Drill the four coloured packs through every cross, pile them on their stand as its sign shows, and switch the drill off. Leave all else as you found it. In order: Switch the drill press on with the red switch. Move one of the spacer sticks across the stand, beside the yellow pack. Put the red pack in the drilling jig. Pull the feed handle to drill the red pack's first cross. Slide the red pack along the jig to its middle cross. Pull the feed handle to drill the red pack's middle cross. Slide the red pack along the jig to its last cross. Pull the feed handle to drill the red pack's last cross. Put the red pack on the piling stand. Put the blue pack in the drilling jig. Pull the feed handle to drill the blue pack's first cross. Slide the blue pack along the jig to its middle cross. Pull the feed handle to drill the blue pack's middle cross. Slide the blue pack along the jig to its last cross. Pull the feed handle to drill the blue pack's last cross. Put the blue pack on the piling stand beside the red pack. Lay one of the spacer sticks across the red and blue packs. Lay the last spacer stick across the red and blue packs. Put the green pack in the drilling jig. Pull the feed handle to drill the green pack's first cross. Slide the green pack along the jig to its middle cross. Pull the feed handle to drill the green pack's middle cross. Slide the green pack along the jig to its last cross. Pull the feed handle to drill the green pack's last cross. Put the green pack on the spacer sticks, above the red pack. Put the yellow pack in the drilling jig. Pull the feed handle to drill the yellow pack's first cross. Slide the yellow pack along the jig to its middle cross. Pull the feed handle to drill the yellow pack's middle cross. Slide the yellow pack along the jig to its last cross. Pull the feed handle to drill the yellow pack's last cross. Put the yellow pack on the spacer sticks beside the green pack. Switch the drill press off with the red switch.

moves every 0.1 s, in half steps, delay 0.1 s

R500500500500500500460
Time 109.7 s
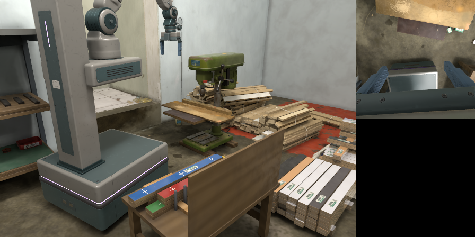C519 R487537650499600500584501446110e447414606

R481512494505502504460
R450530487514504512460
R427546483520506517460
R417554483523508518500
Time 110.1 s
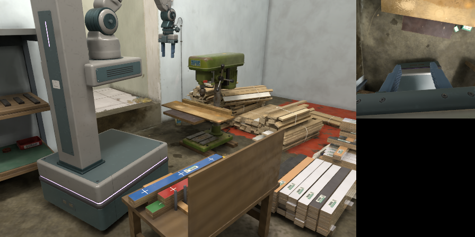C519 R478542648493599508582511444030e449413603

R414560485522510516500
R417564490520514513500
R426562495517516510500
R437556500512518506500
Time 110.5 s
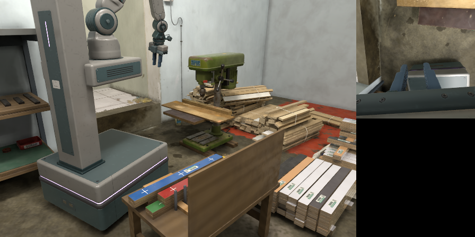C519 R463553646486597522576524440030e457416600

R458538501507514502500
R480518503
R496502501
R499498498501500502500
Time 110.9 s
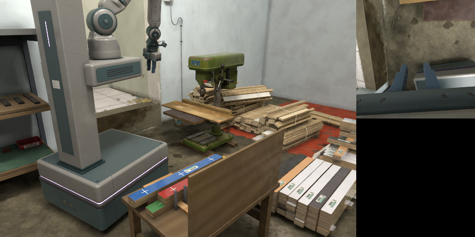C519 R456560646487595527571528436030e467422599

hold
hold
hold
B495500494
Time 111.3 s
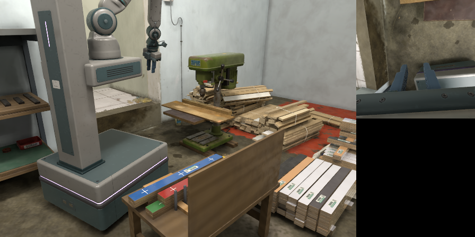C519 R456560646486595527571529436030e468422598

B484500479
R502500499 B470501459
B461502445
B460502443
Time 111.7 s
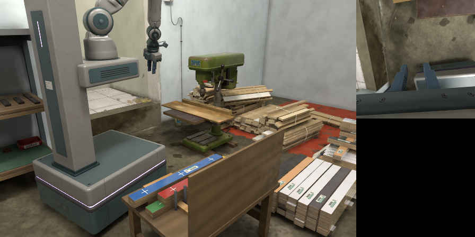C519 R458560635488595528566529431030e467422590

B467502456
B481501475
B498500491
R500502503 B513500493
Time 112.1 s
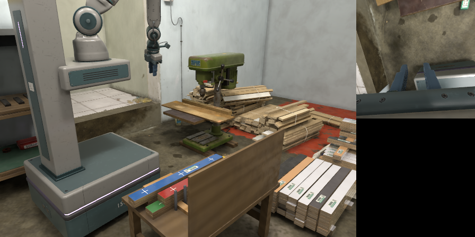C519 R461560619491595530558529424030e464422570

B527500482
B539499468
B549498457
R502500499 B557498451
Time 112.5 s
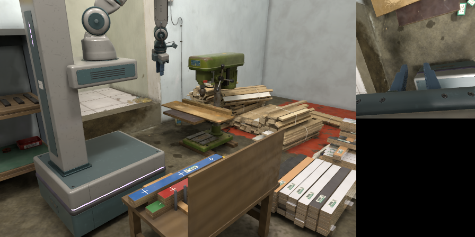C519 R474560624493595530554529421030e472422574

B563497448
B567497445
B567496443
B565497447
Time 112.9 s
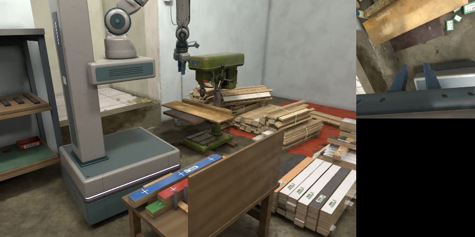C519 R506560628498595531541529413030e496422579

B561497451
B554498458
B545498463
B533499473
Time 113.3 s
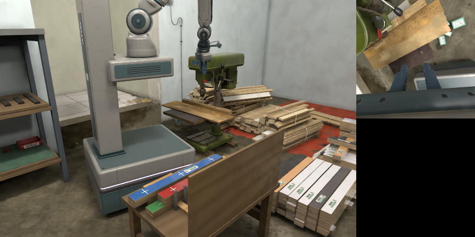C519 R539560628502595531527529408030e524422581

B521499483
R498498501
hold
hold
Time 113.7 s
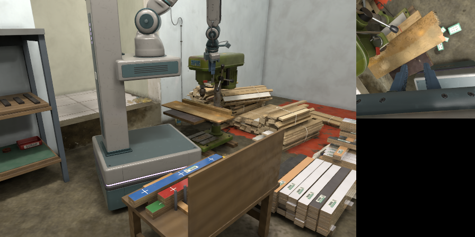C519 R545560627503595531525529407030e529422581

hold
hold
R495500504499502498500
R472508526495512496500
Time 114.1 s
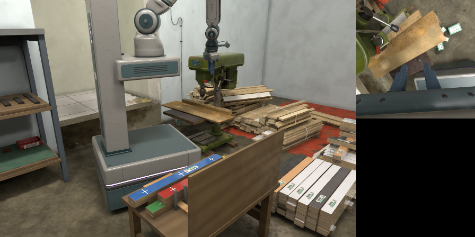C519 R545560627503595530524529407030e529422581

R446516551490522493500
R429520569486528491500
R423520571482532489500
R420522570482532489500
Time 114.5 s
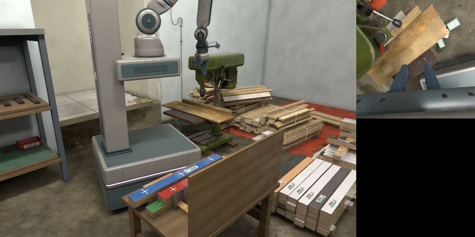C519 R534563638512597522511520403030e528423594

R419522571483532488500e449518639
R421520572485532486500e444524628
R421516575486530485500e436530618
R425514579488528481500e433534608
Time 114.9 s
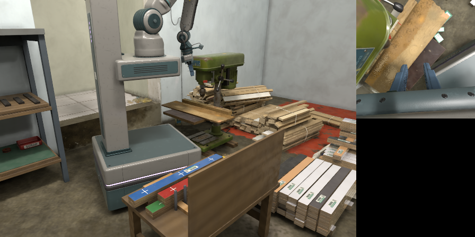C519 R518567653524597506489509401030e518426623

R426512581489526478500e435540599
R429508586492524476500
R436504588494522472500
R449500591494520469500
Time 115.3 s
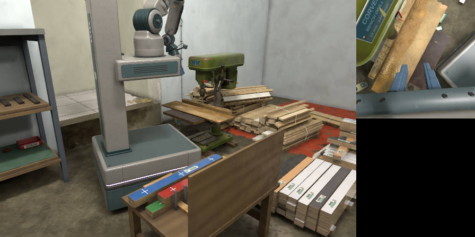C519 R503569670539592493472505404030e504434644

R465498594494522469500
R494496592492526473500
R522498589489530478500
R553496580488532484500
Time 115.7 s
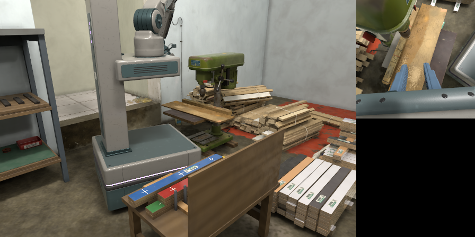C519 R499569691555580477455506411030e491450661

R573496573487534490500
R586494571488536491500
R585496569488534494500
R577496562490530493500
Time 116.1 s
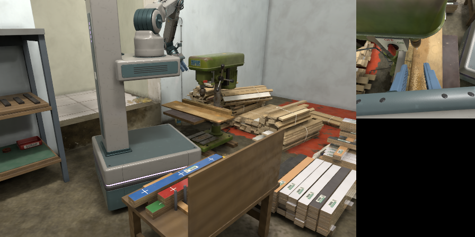C519 R512568704552574459436502423030e493462665

R566496551491524494500
R538496531495514496500
hold
R502498503502500499500
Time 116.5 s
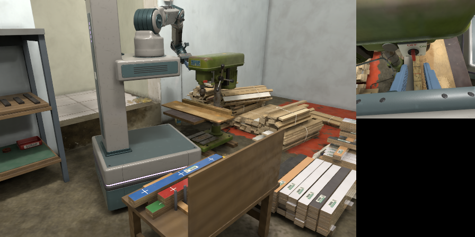C519 R523567713547571447426499433030e494480669

hold
hold
R518520481502500499496
R535538466
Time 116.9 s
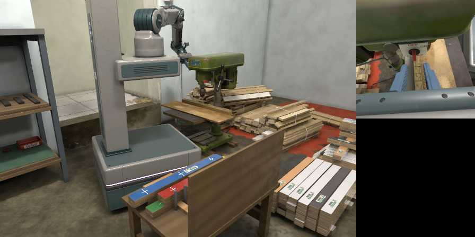C519 R524569712547571447426500433027e495480669

R540546460500502500500
R530538470
R517522482
hold
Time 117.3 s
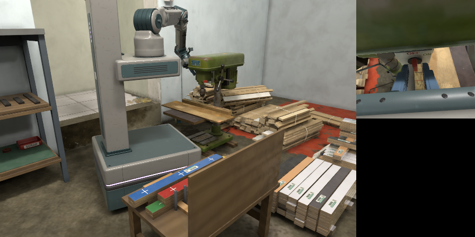C519 R531576705547571447425500434026e499481667

hold
R500500500
R500500500500500500474
hold
hold
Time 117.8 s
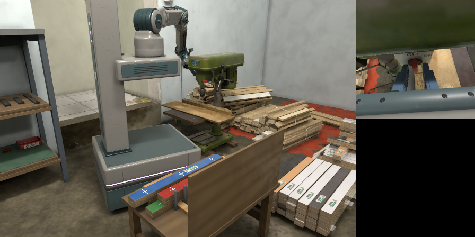C519 R531577705547571447425500434008e500482667

hold
R500500500502500499500
R500500500510500490500
R500500500520500480500
R500500500525500474500
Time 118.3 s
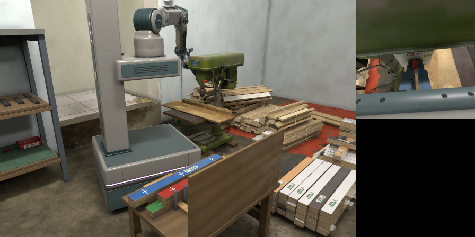C519 R531577705549571449425504434009e500480667

R501500502525498474500
R501500502525498474500
R500500503525498474500
R500500503524498472500
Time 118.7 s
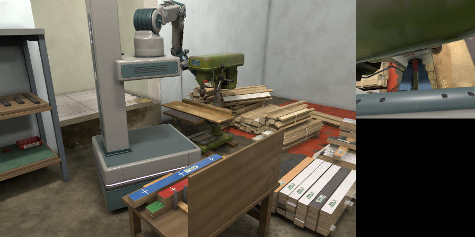C519 R531577705564567462429532438009e494473668

R500500503524498472500
R500498503524498472500
R501498502524498472500
R501498502524498472500
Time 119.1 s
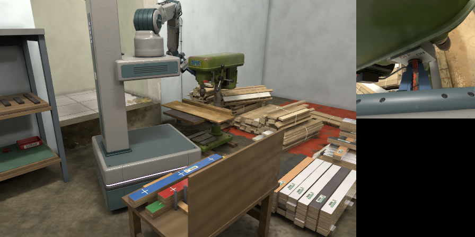C519 R531577705575560472436553444009e489471669

R501498504524498472500
R501498504524498472500
R501498504524498472500
R501498504524498472500e456520511
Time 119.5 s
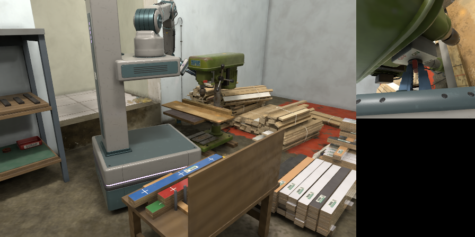C519 R531577706585548481449573455009e482473671

R501498504521498474500
R501498504512498483500
hold
R500498503500498497500
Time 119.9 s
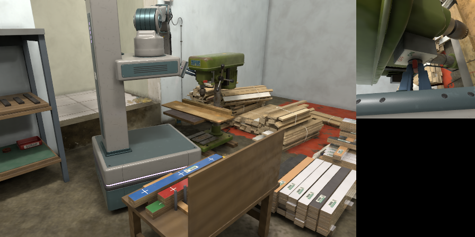C519 R531576706592536487462586467009e475477673

hold
hold
hold
R495496504502498499537
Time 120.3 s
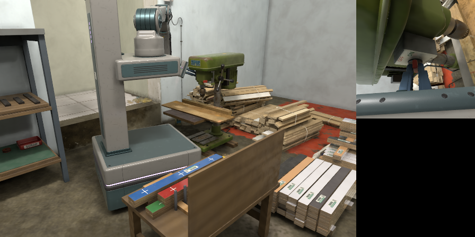C519 R531576706592536487462586467009e475477673

R466486505500498500500
R435480507497496502500
R429490496490490510500
R445506484484484519500
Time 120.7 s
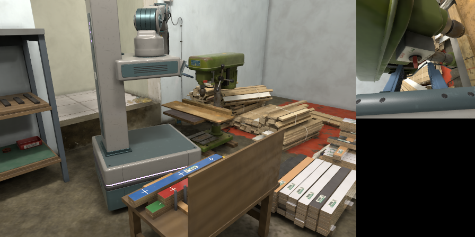C519 R525574706592537488462586466046e472475673

R461516474481480524500
R467522472481478524500
R471526472479478526500
R471524472479480526500
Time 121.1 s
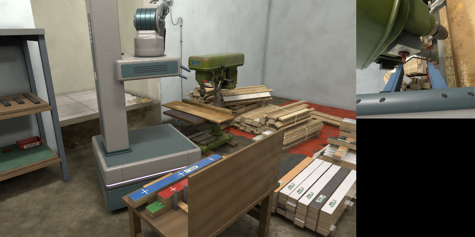C519 R514577702586551496455573448046e472466671

R471524472480480527500
R468524471482480526500
R471524472481478524500
R468524471479478526500
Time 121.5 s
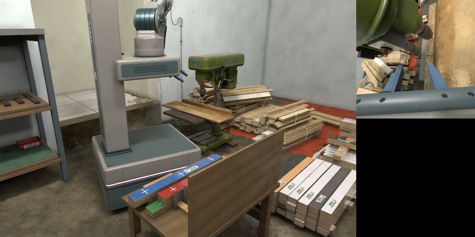C519 R508582696576566500452556432046e476461669

R470522470479480526500
R469522468480480527500
R470522470480480527500
R470522470481478524500
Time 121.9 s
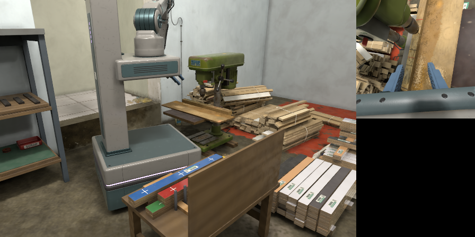C519 R502587690564577501454539420046e480458668

R467524470481478524500
R466524468479478526500
R469522466479480526500
R469520468480480527500
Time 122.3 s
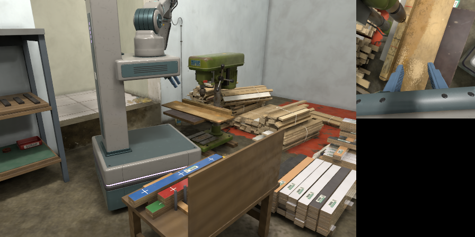C519 R496591684549587498463519409046e485457666

R469520468482480526500
R471520472482482523500
R481512482488488514500
R492504493
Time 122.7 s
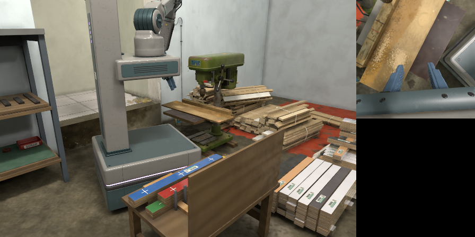C519 R489596677532594492476500403046e493458664

hold
hold
hold
hold
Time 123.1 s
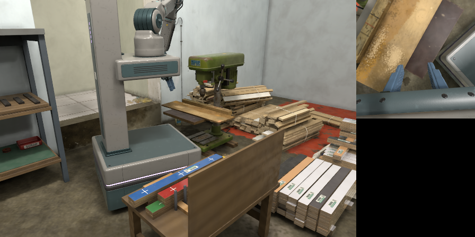C519 R488596677532594491477499403046e493458664

R531494472494486499500
R562488446487474500500
R579484428484466499500
R579484428484464499500
